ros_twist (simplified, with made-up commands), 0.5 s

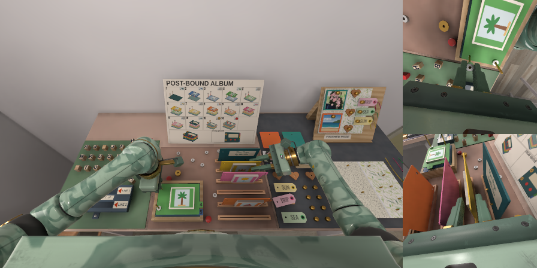R 391 -207 869, 1 87 -50, 100 0 3, 25. L 306 150 896, -1 1 -100, -100 0 1, 14. Base. Head 0 54. Camera 107 0 1473, 58 0 -81, 0 -100 0

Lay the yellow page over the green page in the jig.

right_twist: {linear: {x: 0.000, y: 0.001, z: -0.001}, angular: {x: 0.00, y: 0.00, z: 0.00}}
right_gripper: {position: 0.000}
left_twist: {linear: {x: 0.000, y: 0.000, z: 0.000}, angular: {x: 0.00, y: 0.00, z: 0.00}}
left_gripper: {position: 0.000}
cmd_vel: {linear: {x: 0.000, y: 0.000}, angular: {z: 0.000}}
head: {pan: 0.00, tilt: 0.00}
